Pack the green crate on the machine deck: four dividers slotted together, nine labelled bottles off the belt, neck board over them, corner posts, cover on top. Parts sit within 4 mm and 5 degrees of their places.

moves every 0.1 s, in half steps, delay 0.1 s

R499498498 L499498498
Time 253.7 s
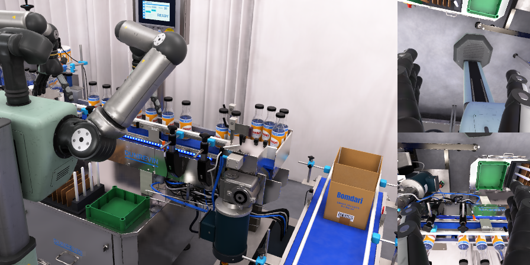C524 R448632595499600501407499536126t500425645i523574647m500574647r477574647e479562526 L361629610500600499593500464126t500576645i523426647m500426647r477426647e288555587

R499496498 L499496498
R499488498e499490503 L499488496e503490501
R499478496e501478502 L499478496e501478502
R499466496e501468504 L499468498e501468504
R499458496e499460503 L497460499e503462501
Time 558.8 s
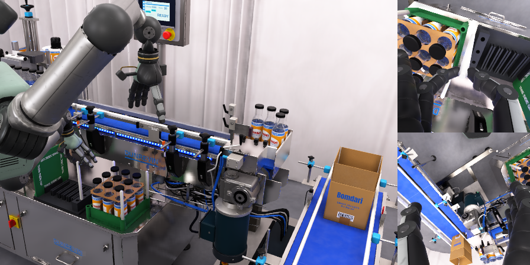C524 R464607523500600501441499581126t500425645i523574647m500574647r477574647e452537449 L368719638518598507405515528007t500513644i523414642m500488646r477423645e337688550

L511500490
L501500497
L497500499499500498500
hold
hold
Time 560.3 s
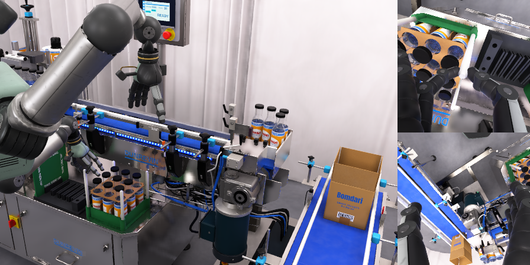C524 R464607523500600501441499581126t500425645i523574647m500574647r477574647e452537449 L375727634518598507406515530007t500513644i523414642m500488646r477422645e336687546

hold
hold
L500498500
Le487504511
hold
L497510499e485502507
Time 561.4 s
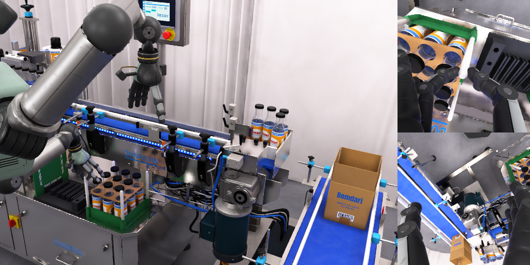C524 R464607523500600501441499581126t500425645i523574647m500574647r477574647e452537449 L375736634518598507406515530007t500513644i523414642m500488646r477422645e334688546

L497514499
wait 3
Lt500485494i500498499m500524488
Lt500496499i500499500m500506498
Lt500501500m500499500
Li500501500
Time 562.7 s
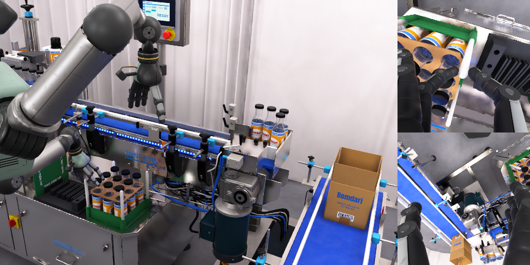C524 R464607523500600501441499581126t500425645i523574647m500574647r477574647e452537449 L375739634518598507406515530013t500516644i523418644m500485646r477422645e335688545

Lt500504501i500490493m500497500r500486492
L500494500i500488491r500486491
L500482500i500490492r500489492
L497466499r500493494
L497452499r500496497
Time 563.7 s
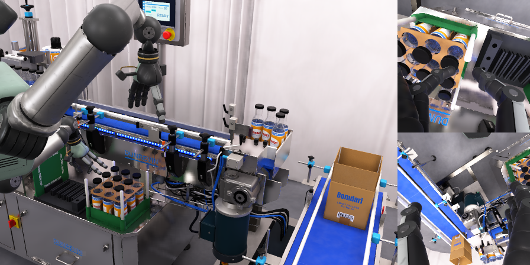C524 R464607523500600501441499581126t500425645i523574647m500574647r477574647e452537449 L375726634518598508406515530024t500522645i523402633m500480646r477399631e333688547

L497498499r500498498
L497498499i500495496
Lt500501501i500496497m500499501r500496497
Lt500510504i500501501m500489504r500501501
Lt500527505i500510507m500476504r500511507
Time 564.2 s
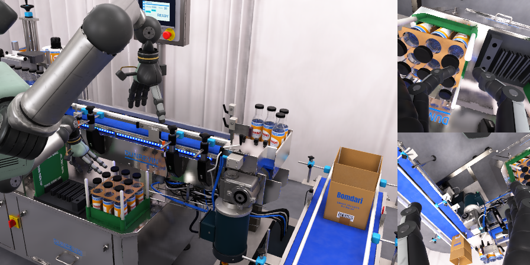C524 R464607523500600501441499581126t500425645i523574647m500574647r477574647e452537449 L375725634518598507406515530026t500523646i523400632m500479647r477400632e333688548

Lt500542502i500521513m500459502r500517511
Lt500546497m500459498r500521512
Lt500532495i500516508m500470496r500516508
Li500509504m500484496
hold
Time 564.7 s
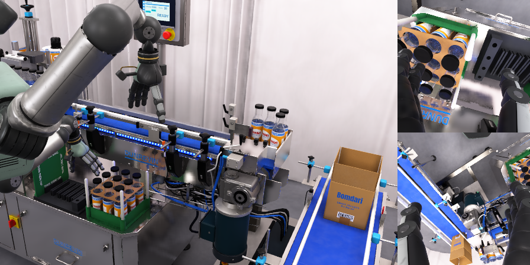C524 R464607523500600501441499581126t500425645i523574647m500574647r477574647e452537449 L375725634518598507406515530123t500571647i523423645m500430649r477423646e333688548

Lt500503498
L496500501503500501500t500500499i500503500m500501499r500503500
L494500508507498502500t500496499i500506500m500505499r500506500
L490502520513494502500t500492500i500509500m500509500r500509500
L484506535524488503500t500490500i500510500m500510500r500510500
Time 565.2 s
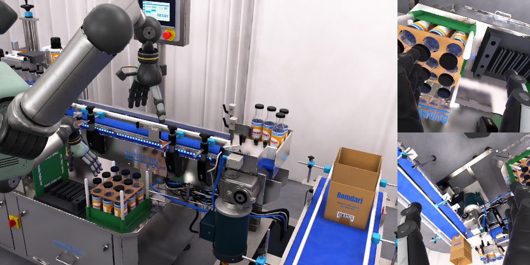C524 R464607523500600501441499581126t500425645i523574647m500574647r477574647e452537449 L375726635517598511405513529123t500571646i523430647m500431647r477431647e331688548

L479510545530484503500t500490500i500510500m500510500r500510500
L473512547533484504500t500492499i500510499m500510499r500510499
L470514544535484505500t500494499i500511499m500510499r500510499
L463518535537486504500t500494499i500511500m500511500r500511500e387480542
L453522524537490503500t500494499i500511500m500511500r500511500e391472534
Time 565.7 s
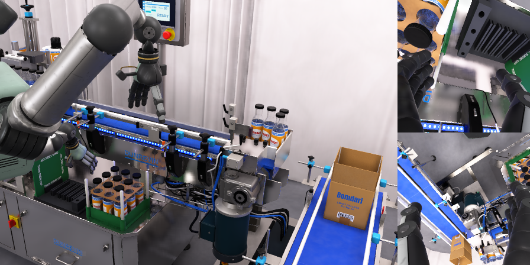C524 R464607523500600501441499581126t500425645i523574647m500574647r477574647e452537449 L368729648509591541402502517095t500559645i523447646m500447646r477447646e310687554

L443528506537494503500t500492499i500511500m500511500r500511500e394464518
L431536489539498502500t500491500i500512500m500511500r500511500
L417542471539502502500t500491500i500512500m500512500r500512500
L409546461539506502500t500490500i500512500m500512500r500512500
L405546460539510502500t500490500i500512500m500512500r500512500
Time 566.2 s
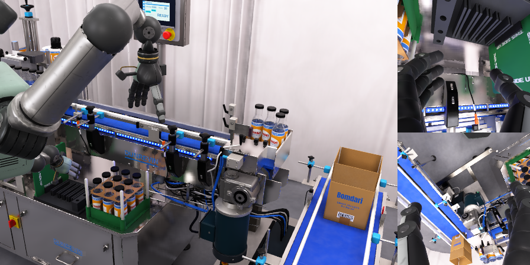C524 R464607523500600501441499581126t500425645i523574647m500574647r477574647e452537449 L349738646505571570401493514067t500548645i523464646m500464647r477464647e283678555

L403542467538512500500t500490500i500512500m500512500r500512500
L402536484534516495500t500490500i500512500m500512500r500512500
L403528505530520490500t500489500i500511500m500512500r500512500
L406520527525524485500t500488500i500505500m500505500r500505500
L408514541520528483500t500488500i500504500m500505500r500505500
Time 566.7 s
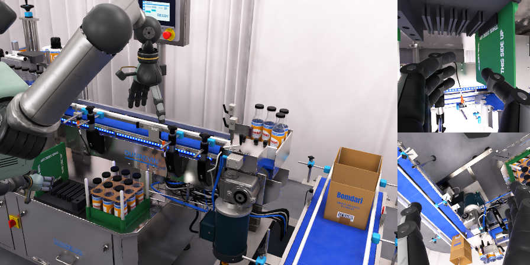C524 R464607523500600501441499581126t500425645i523574647m500574647r477574647e452537449 L323747643519545587404491526036t500534645i523481647m500481647r477481647e266665547

L415508547516530480500t500488500
L417506549515530480500t500491500i500501500m500501500r500501500
L427504547513526483500t500494498i500505499m500504499r500504499
L439504539512522485500t500499500i500501500m500501500r500501500
L456502525509516491500t500497500
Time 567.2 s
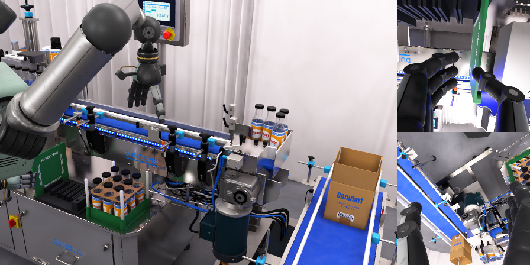C524 R464607523500600501441499581126t500425645i523574647m500574647r477574647e452537449 L302749656548527583413501550019t500521644i523485646m500485646r477485646e262661558

L473500515504510494500t500497500i500501500m500501500r500501500
L487498506t500501500i500499500m500499500r500499500
L496498499502500499500t500498500
hold
hold
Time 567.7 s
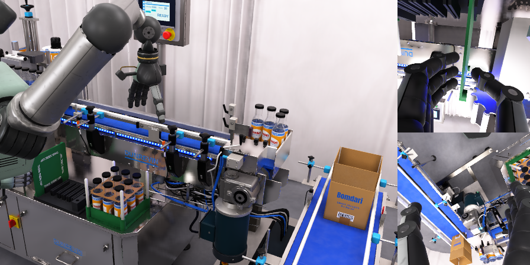C524 R464607523500600501441499581126t500425645i523574647m500574647r477574647e452537449 L297750658554522581417503555018t500520645i523484646m500484647r477484647e265664562

hold
hold
L501496497
hold
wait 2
L507500508
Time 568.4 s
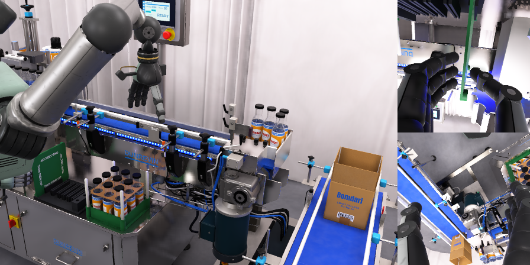C524 R464607523500600501441499581126t500425645i523574647m500574647r477574647e452537449 L297750658554522581417503555016t500518644i523484646m500484647r477484647e265664562

L515500518499500498500
L519500532
L521500539
L522498541
L521498539
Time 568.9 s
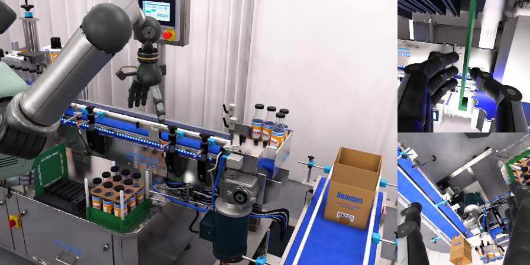C524 R464607523500600501441499581126t500425645i523574647m500574647r477574647e452537449 L301750665554522581417504555016t500518644i523484646m500484647r477484647e268666567

L517498532
L511498522
hold
L501496502
hold
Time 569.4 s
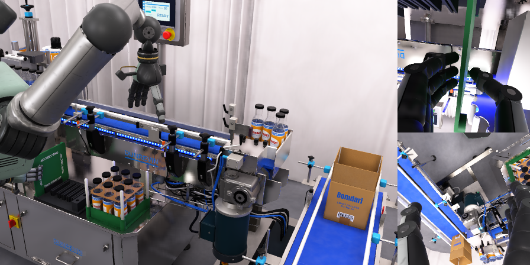C524 R464607523500600501441499581126t500425645i523574647m500574647r477574647e452537449 L305750673554522581417503555016t500518644i523484646m500484647r477484647e271667572

hold
Li500501500m500502500r500502500
Lt500496500i500504500m500505500r500505500
hold
Li500504500m500505500r500505500
Lt500496500i500505500m500505500r500505500
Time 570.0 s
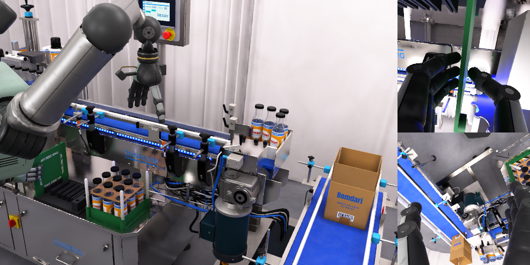C524 R464607523500600501441499581126t500425645i523574647m500574647r477574647e452537449 L305750673554522581417503555009t500515644i523487646m500488647r477488647e271667572

Lt500496500m500505500r500505500
Lt500496500i500505500m500505500r500505500
Lt500501500i500505500m500505500r500505500
Lt500500501i500502500m500501499r500501499
Lt500491496i500503498m500504497r500504497
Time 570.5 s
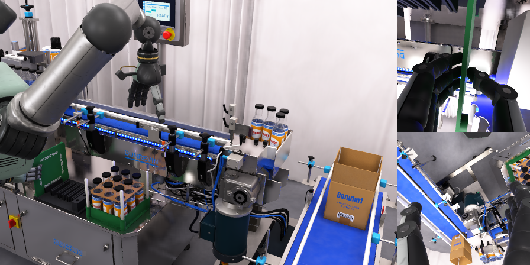C524 R464607523500600501441499581126t500425645i523574647m500574647r477574647e452537449 L305750673554522581417503555003t500514645i523493647m500493647r477494647e271667572

Lt500481491i500506496m500508496r500508496
Lt500476487i500510495m500512495r500512495
Lm500512495r500512495
hold
Li500510495
hold
L499496496
L501480496
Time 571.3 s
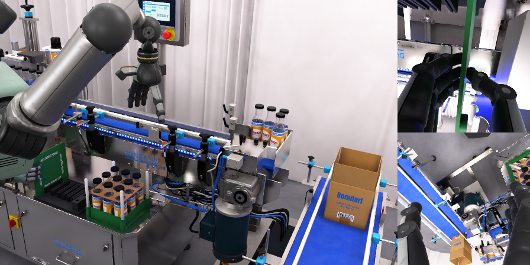C524 R464607523500600501441499581126t500425645i523574647m500574647r477574647e452537449 L305750673554522581417503555000t500511644i523493646m500494646r477494646e271667572

L499460498
L497434499
L498416494499500498500
L504412486496500487500
L508422479489502474500
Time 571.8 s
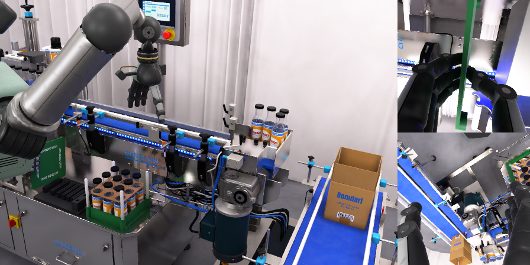C524 R463607523500600501441499581126t500425645i523574647m500574647r477574647e452537449 L305735672554523581416506555000t500511644i523494645m500494646r477493647e260657570

L510438478487502468500i500509496m500512494r500513493
L512454479487502466500
L514472479486502465500
L516480480486502465500
L517484482488504464500
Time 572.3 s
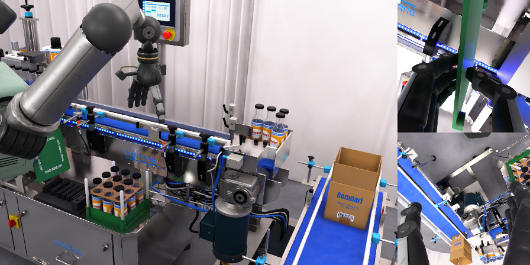C524 R464607523500600501441499581126t500425645i523574647m500574647r477574647e452537449 L309723667561516577424538553000t500510644i523493645m500494646r477494647e253649564

L518488484489504466500
L518492484487504466500
L520492483488504464500
L520492483488504464500
L522494484489504466500
